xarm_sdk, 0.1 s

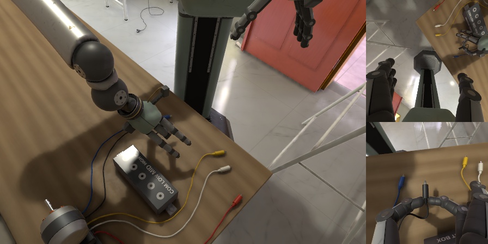R 446 -185 52, -21 51 -83, 84 53 12, 6, tips 0 -15 129, 23 90 139, 0 9 131, -23 91 138. L 409 42 346, 0 0 -100, 0 -100 0, 126, tips 0 76 145, 23 -74 147, 0 -74 147, -23 -74 147. Base. Camera 878 -200 634, -61 10 -78, 7 100 7
right.set_servo_cartesian([446.4, -184.9, 52.1, 171.8, -32.5, 127.0])
right.set_gripper_position(42)
right.move_thumb(0.0, -14.8, 129.3)
right.move_index(23.0, 89.9, 138.8)
right.move_middle(0.0, 9.2, 130.8)
right.move_ring(-23.0, 90.5, 138.3)
left.set_servo_cartesian([408.9, 42.3, 345.9, -179.9, 0.1, 0.1])
left.set_gripper_position(850)
left.move_thumb(0.0, 75.7, 144.9)
left.move_index(23.0, -74.0, 146.6)
left.move_middle(0.0, -74.0, 146.6)
left.move_ring(-23.0, -74.0, 146.6)
base.move(0.0, 0.0, 0.0)

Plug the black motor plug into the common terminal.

right.set_servo_cartesian([450.4, -183.9, 106.5, 168.7, -23.1, 132.5])
right.set_gripper_position(0)
right.move_thumb(0.0, -6.7, 124.3)
right.move_index(23.0, 82.9, 142.8)
right.move_middle(0.0, -3.8, 122.9)
right.move_ring(-23.0, 83.5, 142.3)
left.set_servo_cartesian([408.7, 42.7, 345.9, -179.9, 0.2, 0.1])
base.move(0.1, 0.0, 0.0)
